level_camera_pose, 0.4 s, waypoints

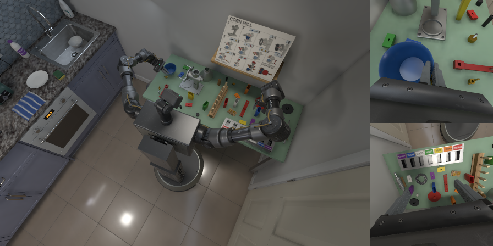R 455 1130 544, 0 100 0, -92 0 39, 110. L -224 1416 1078, 65 70 -28, -50 12 -86, 7. Base. Camera 1489, -4 92 38, 100 5 0
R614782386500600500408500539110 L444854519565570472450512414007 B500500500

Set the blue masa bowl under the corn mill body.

R614783386 L460847507556572459431513429000
